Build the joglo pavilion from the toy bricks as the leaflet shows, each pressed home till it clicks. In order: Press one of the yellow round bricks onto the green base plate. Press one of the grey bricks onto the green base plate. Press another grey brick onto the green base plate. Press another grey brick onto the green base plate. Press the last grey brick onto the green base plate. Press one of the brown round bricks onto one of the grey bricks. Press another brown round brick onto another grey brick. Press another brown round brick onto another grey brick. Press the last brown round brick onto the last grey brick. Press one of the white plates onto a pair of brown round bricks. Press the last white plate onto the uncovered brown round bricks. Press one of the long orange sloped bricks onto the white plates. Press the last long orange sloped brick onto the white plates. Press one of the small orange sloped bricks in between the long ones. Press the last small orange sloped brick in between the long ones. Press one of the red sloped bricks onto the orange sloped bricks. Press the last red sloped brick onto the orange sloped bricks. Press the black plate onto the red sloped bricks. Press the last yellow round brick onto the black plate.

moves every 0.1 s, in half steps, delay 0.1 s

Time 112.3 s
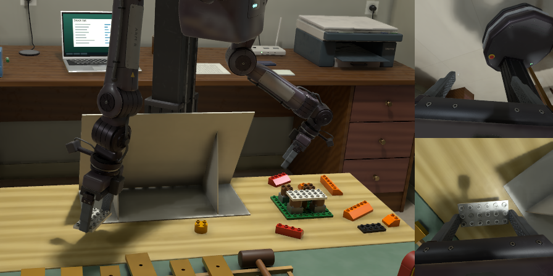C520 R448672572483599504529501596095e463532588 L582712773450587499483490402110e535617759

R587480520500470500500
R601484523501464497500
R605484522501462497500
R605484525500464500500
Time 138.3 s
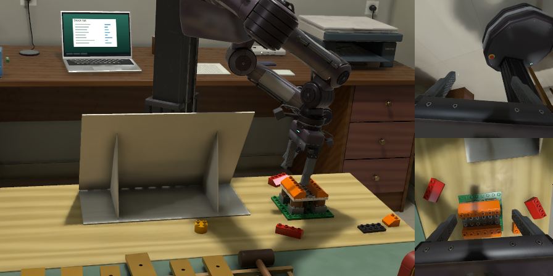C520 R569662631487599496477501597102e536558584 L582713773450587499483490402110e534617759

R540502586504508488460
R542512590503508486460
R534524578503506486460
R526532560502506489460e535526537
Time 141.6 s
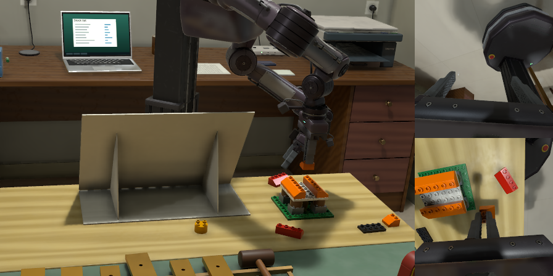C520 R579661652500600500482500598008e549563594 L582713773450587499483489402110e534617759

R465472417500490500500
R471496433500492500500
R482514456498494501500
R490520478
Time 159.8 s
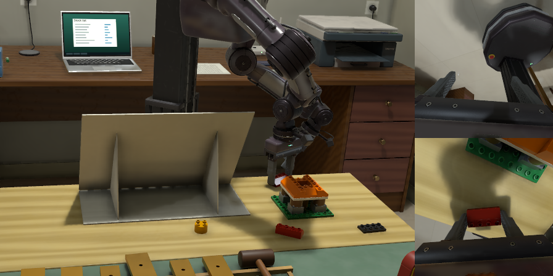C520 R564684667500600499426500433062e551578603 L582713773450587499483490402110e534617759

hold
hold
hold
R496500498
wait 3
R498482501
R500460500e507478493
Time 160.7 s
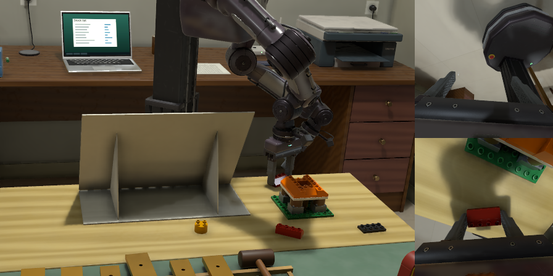C520 R563684667500600499426500433062e551578603 L582713773450587499483490402110e534617759

R501436494500496500500e509462484
R503422486500488500500
R511426466500470500500
R519438446500452500500
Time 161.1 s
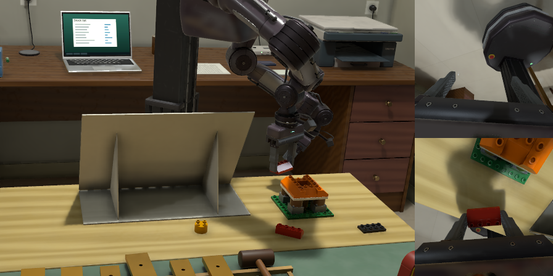C520 R564671666500600500429500430062e552570599 L582713773450587499483489402110e534617759

R525454434501442502500
R528466427500438500500
R528476425500434500500
R527484423498434501500
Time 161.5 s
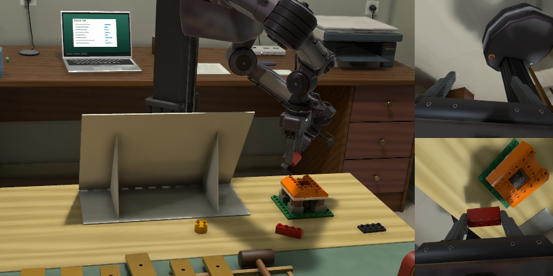C520 R570660652500600500463500407062e546557590 L582713773450587499483490402110e534617759

R527492426498438501500
R527498433500442500500e478468481
R519510450500456500500
R510520469500472500500
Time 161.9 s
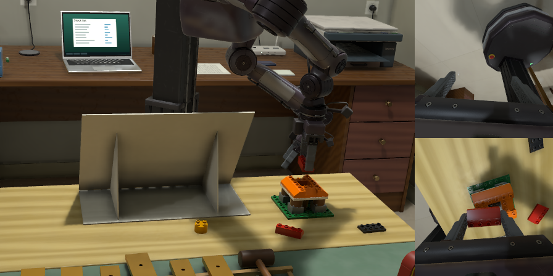C520 R576659635500600500511500401062e540550585 L582713773450587499483490402110e534617759

R504522485500484500500
R501518494
R500510500
R498502501
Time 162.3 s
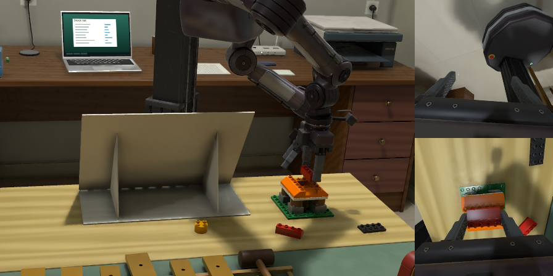C520 R578663631499600500524500403062e539550584 L582713773450587499483490402110e534617759

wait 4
R498498501
hold
hold
R499506503499498498500
R501512502501498497500
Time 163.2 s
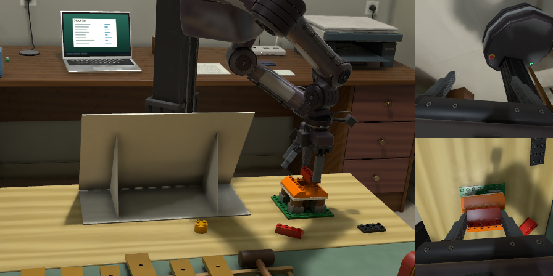C520 R578663631500600500524500403062e540550585 L582713773450587499483490402110e534617759

R501510502
R500506500
R498504501
hold
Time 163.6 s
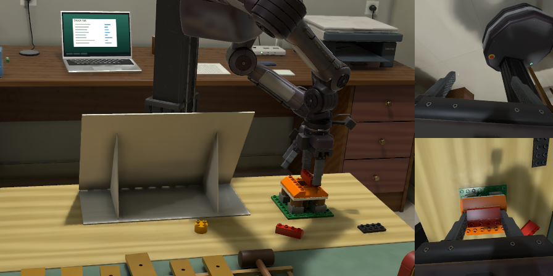C520 R578666631501600500525500403062e540552585 L582713773450587499483490402110e534617759

hold
R498506501
R498508501
R498512501
R498516501
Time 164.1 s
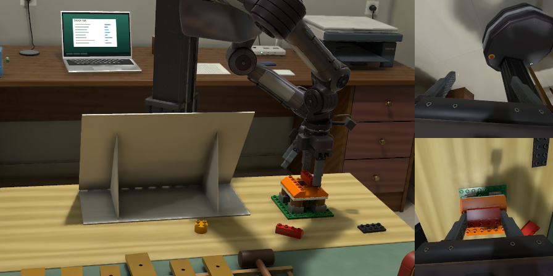C520 R578666631501600500525500403062e540552585 L582713773450587499483490402110e534617759

R498520501
R498522501
hold
hold
R498508501500500500510
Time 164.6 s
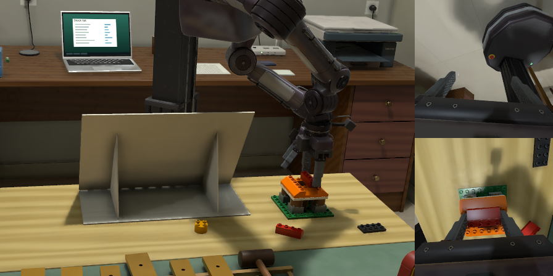C520 R578667631501600500525500403062e540552585 L582713773450587499483490402110e534617759

R498502501500500500514
R498500501
hold
hold
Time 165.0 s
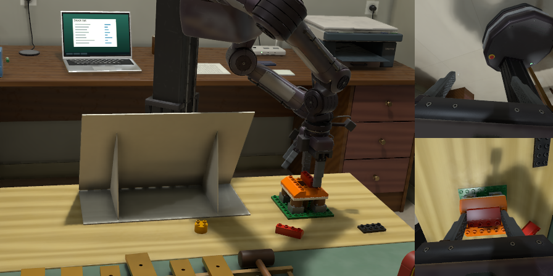C520 R579667631501600500525500403072e540552585 L582713773450587499483490402110e534617759

R496494501
R496480501
R497464499500502500505
R495454493500514500500
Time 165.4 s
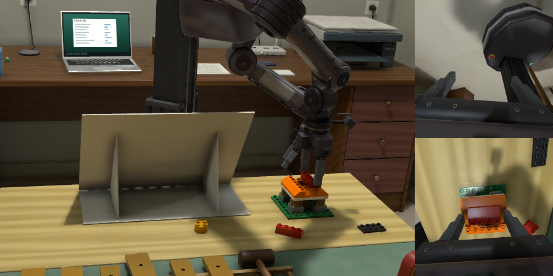C520 R578664631500600500525500403081e540552585 L582713773450587499483490402110e534617759

R491456484500528500500
R487472470500548500500
R480488460500564500500
R478496454500574500500e453500481
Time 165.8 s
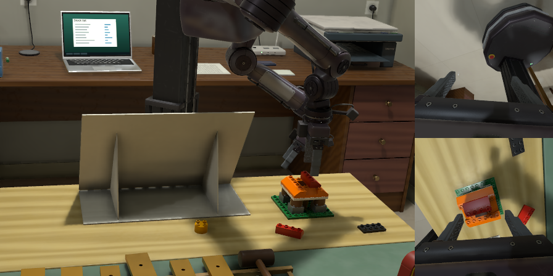C520 R576656626500600500497500400081e533548581 L582713773450587499483490402110e534617759

R477498453500580500500e457498486
R477500453500580500500e455500487
R479502451500580500500e453504488
R476504451500580500500e452504490
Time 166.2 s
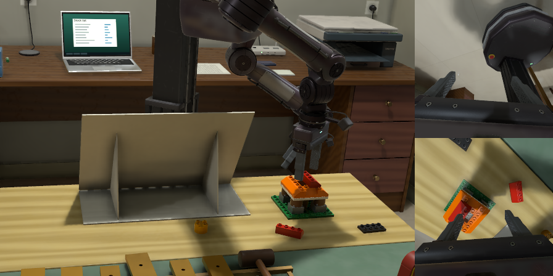C520 R571656615500600500440500420081e522548578 L582713773450587499483490402110e534617759

R476506451500580500500e457504493
R479510451500580500500e459504494
R477516453500580500500e466504497
R478522454500580500500
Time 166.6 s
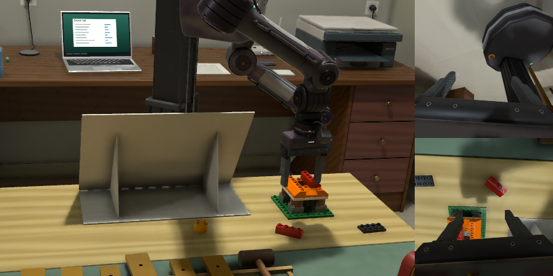C520 R566658604500600500404500470081e512549576 L582713773450587499483490402110e534617759

R479526456500576500500
R480534460500568500500
R485540467500558500500
R488540479498538501500
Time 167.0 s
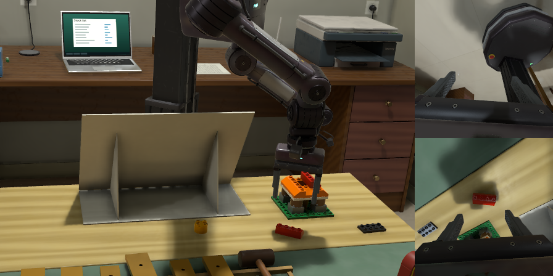C520 R562666594500600500403500526081e506551576 L582713773450587499483490402110e534617759

R494536492497518499500
R499520498
R499504503
hold
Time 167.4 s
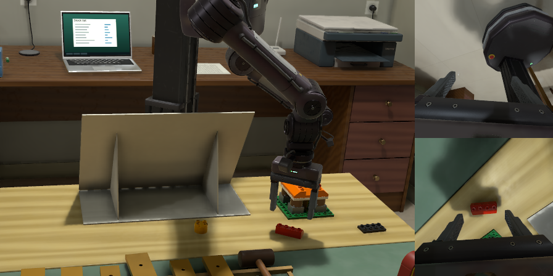C520 R561672591500600499408500538081e507554576 L582713773450587499483490402110e534617759

hold
hold
hold
R499516503
R499532503
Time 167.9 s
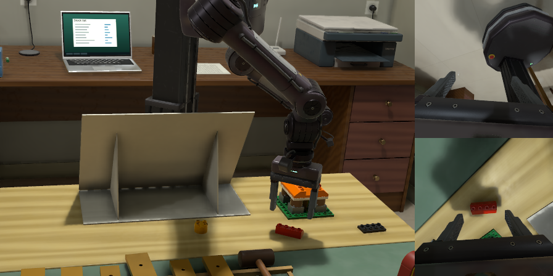C520 R561672592500600499408500538081e507554576 L582713773450587499483490402110e534617759

R501544502503500501500
R501548502e531516506
R498538501e526516506
R498522501
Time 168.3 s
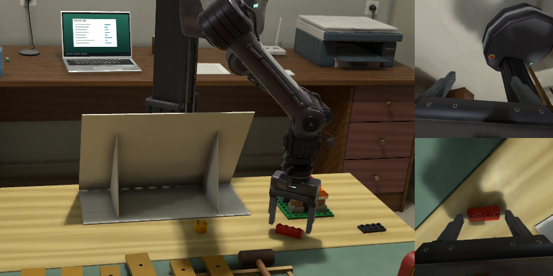C520 R562683592499600501408499538081e512558577 L582713773450587499483490402110e534617759

hold
hold
R501498502499500498460
R501500502500500500460
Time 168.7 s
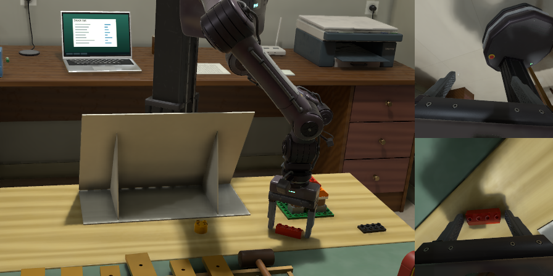C520 R561684592500600501408500538081e513559578 L582713773450587499483490402110e534617759

R498498501500500500460
R498498501
hold
R499498503500500500460
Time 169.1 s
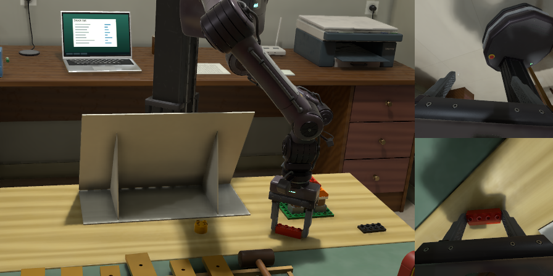C520 R562685592500600501408500538063e513559578 L582713773450587499483490402110e534617759

R499498503500500500490
R498498501500500500490
R498498501498500501490
hold
hold
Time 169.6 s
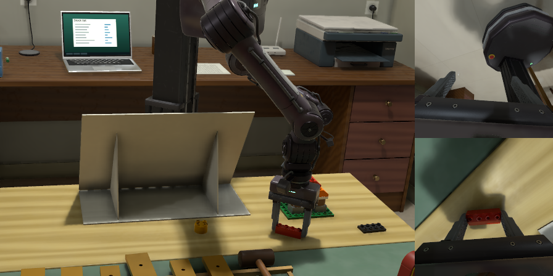C520 R562685592500600500408500538062e514559578 L582713773450587499483490402110e534617759

hold
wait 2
R498480501
R499458503
R499432503500498500500
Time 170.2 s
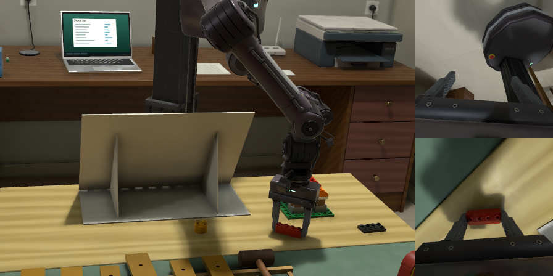C520 R562683592499600500407499538062e513558577 L582713773450587499483490402110e534617759

R499418506500492500500
R503426515500472500500
R504444527500452500500
R508456536500434500500
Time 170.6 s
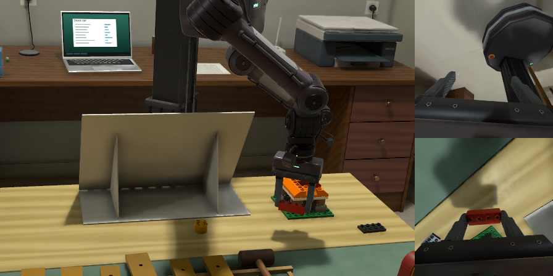C520 R562667593500600500404500528062e506552576 L582713773450587499483490402110e534617759

R510464542500424500500e517488500
R511472548500420500500e529484500
R511478551498420501500e536492502
R511482551498420501500e536496502
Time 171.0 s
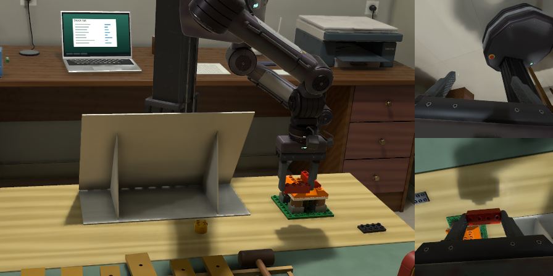C520 R564659602500600500404500473062e508549576 L582713773450587499483490402110e534617759

R512486553501420502500e539498504
R512488553500418500500e539496504
R512490553502418499500e541494506
R511490551500418500500
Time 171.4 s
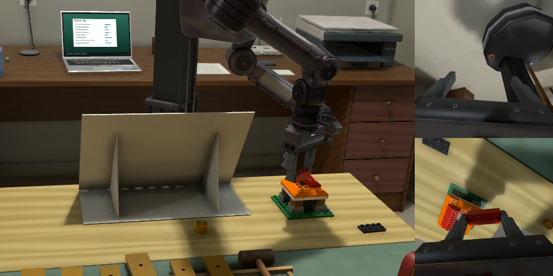C520 R567656613500600499438499421062e516548576 L582713773450587499483490402110e534617759

R512490550500420500500
R511494548500422500500
R510498542500430500500
R506508530500448500500
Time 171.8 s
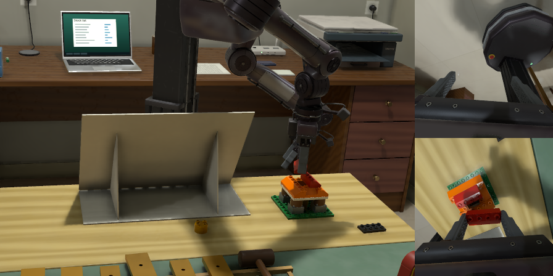C520 R570655624500600499496499400062e526547579 L582713773450587499483490402110e534618759

R504518519502466499500
R500522510502484499500e518504509
R498518504500494500500e515504507
R499508503
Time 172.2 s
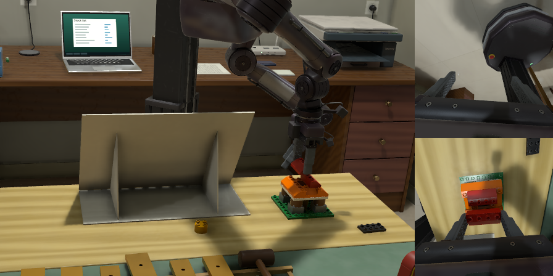C520 R571658629500600500524500403062e532548581 L582713773450587499483490402110e534618759

hold
hold
R499512498
R499524498
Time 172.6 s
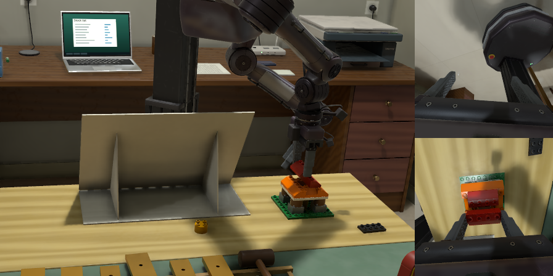C520 R571659629500600500525500403062e533549581 L582713773450587499483490402110e534617759

R498528501
R501524502
R499516503
R498506501
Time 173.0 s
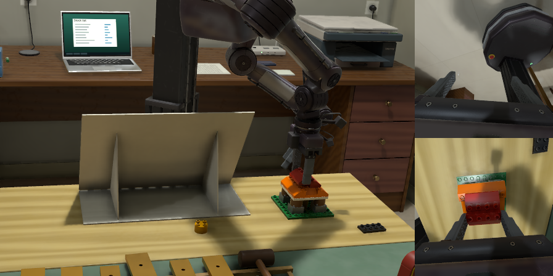C520 R571665629500600500525500403062e534552582 L582713773450587499483490402110e534617759

R498502501
R498502501
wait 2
R498506501
R498510501
R498512501
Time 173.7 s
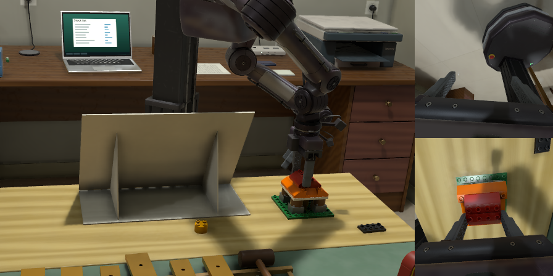C520 R572666629500600500525500403062e535552582 L582713773450587499483490402110e534617759

R498516501
R498520501
R498520501
hold
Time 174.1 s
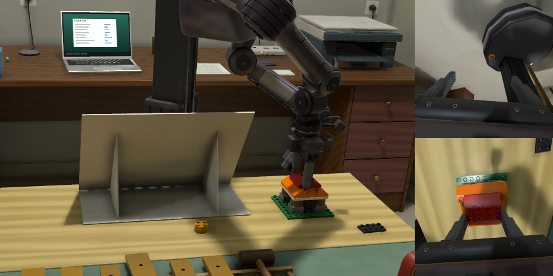C520 R571667629500600500525500403062e535553583 L582713773450587499483490402110e534617759

hold
R498510501500500500510
R498502501500500500514
R498500501
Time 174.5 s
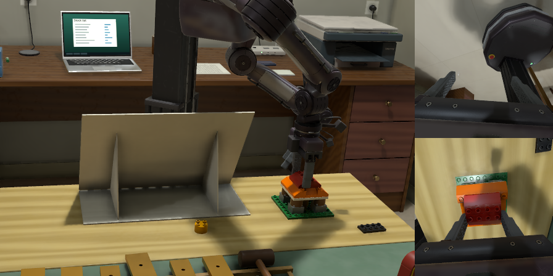C520 R572667629499600500525500403062e535553583 L582713773450587499483490402110e534617759

hold
hold
R498494501
R498480501
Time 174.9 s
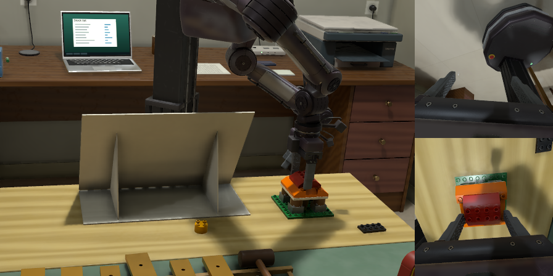C520 R572667629499600500525500403076e535553583 L582713773450587499483490402110e534617759

R502466499501500497473
R510458493
R524458486500500500500
R548472472498498501500e520480508
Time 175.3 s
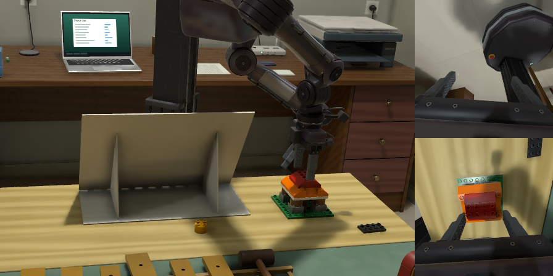C520 R573660628501600500525500403065e533550581 L582713773450587499483490402110e534617759

R573490457e530486511
R589502449500496500500e540494519
R593510445
R595520444500498500500
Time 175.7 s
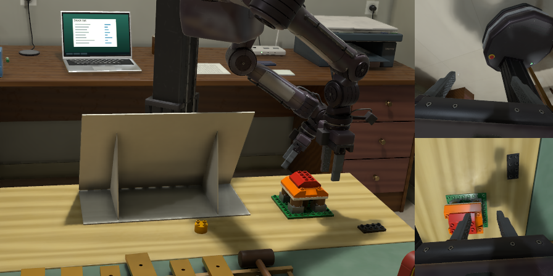C520 R590658618500600500528500404049e538547584 L582713773450587499483490402110e534617759

R592532446500496500500
R579542453
R566546462499498498500
R545542474
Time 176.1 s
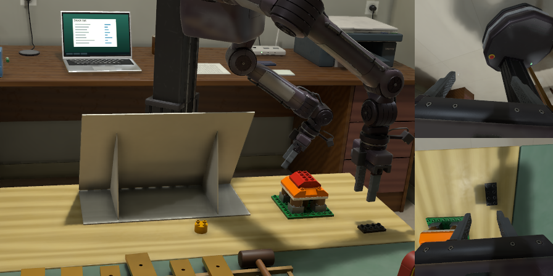C520 R610666607499600500529500404049e550551592 L582713773450587499483490402110e534617759

R523532484
R507516493
hold
hold
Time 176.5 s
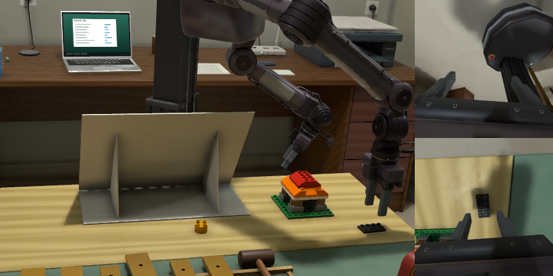C520 R615672604499600500530500405049e556557598 L582713773450587499483490402110e534617759

hold
R498516501
R499536503
R498550504
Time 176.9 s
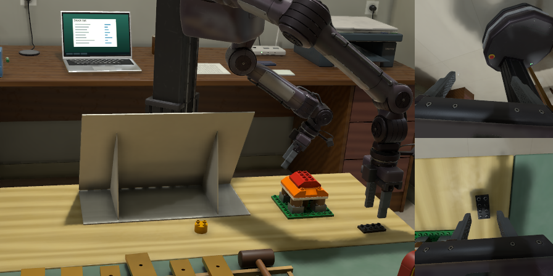C520 R615675604500600500530500405049e556558598 L582713773450587499483490402110e534617759

R498552501501498497500
R498542501
R497524502500500500500
R496510501
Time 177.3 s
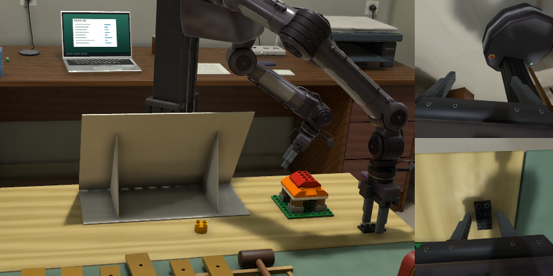C520 R615685604501600500531500405049e558565603 L582713773450587499483490402110e534617759

R498502501
hold
R498498501500500500460
R497498499500500500460
R497498499500500500460
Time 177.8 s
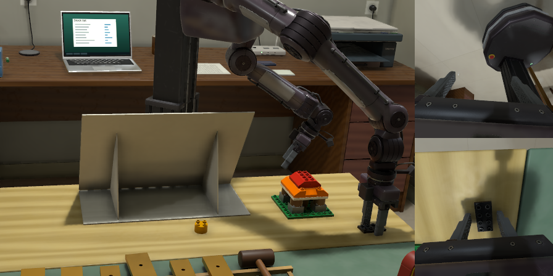C520 R615686604500600500530500405049e558567604 L582713773450587499483490402110e534617759

hold
R498498501499500498460
R498498501499500498468
hold
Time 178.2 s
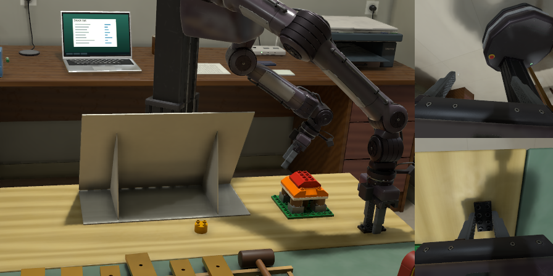C520 R615686604500600500530499405031e558567604 L582713773450587499483490402110e534617759

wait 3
R498482501
R498460501
R494438502500506500500
R485428506501512502500
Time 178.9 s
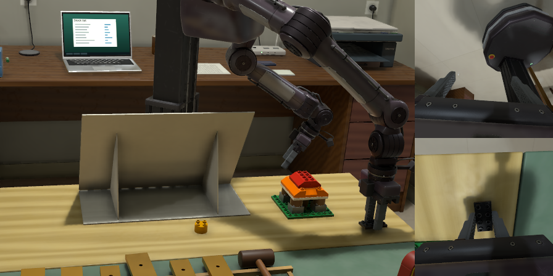C520 R615682604501600500530499405031e557564601 L582713773450587499483490402110e534617759

R471434518501530502500
R456446528500548500500e464472462
R447452532500558500500e461478464
R443456537501562502500
